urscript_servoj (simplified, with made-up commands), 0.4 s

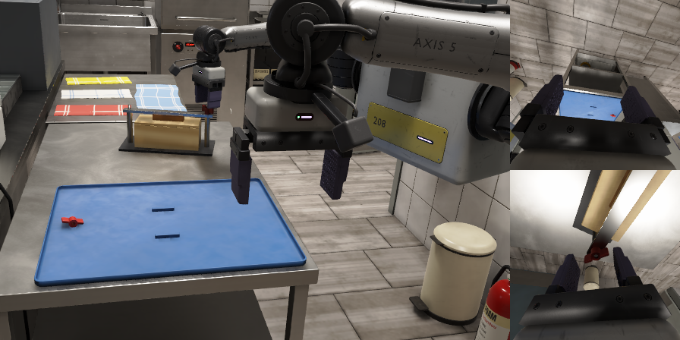R joints 85 120 -88 117 -89 86 -6, 203 -621 1001, 0 0 -100, 6 -100 0, 56. L joints 119 39 -109 80 112 -93 110, 592 270 1179, 1 -2 -100, 95 -31 1, 94. Torso joints 321. Base. Camera 922 684 1415, -52 -76 -39, -84 55 6
right: servoj([1.4761, 2.0974, -1.5391, 2.0475, -1.5512, 1.5021, -0.1066])
right: rq_move(104)
left: servoj([2.0723, 0.6817, -1.9034, 1.3906, 1.9562, -1.6193, 1.9159])
left: rq_move(0)
set_torso([0.321])
set_base([0.000, 0.000, 0.0000])

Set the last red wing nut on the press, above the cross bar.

right: servoj([1.5532, 1.9917, -1.4833, 2.0748, -1.5140, 1.5402, -0.1255])
left: servoj([2.0680, 0.6839, -1.9052, 1.3951, 1.9529, -1.6133, 1.9173])
set_torso([0.325])
set_base([0.000, 0.000, -0.0001])
